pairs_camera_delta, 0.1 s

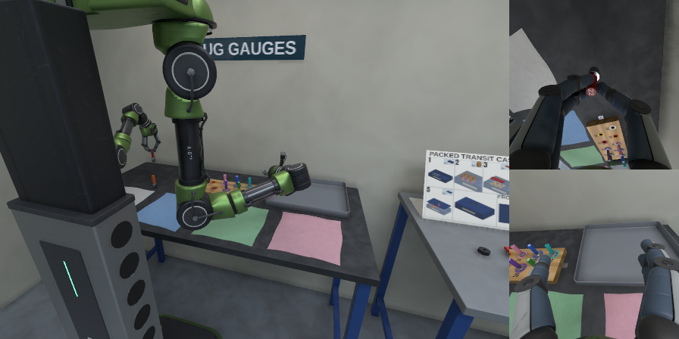R 116 18 1007, 19 0 98, 98 8 -19, 126, tips 0 -75 146, 12 74 147, -12 74 147. L -587 -112 1354, -1 92 38, 64 -29 71, 3, tips 0 11 145, 12 -9 146, -12 -10 147. Base. Camera 577, 1 -93 -38

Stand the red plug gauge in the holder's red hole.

R: position x=+0 y=+0 z=+0 index index_x=+0 index_y=+0 index_z=+0 | L: position x=+56 y=+11 z=-26 rotation rx=-0.3 ry=+5.8 rz=+1.8 grip=-3 thumb thumb_x=+0 thumb_y=-8 thumb_z=-3 index index_x=+0 index_y=+6 index_z=-3 middle middle_x=+0 middle_y=+7 middle_z=-3 | base forward=+0 left=+0 turn_left=+0.0
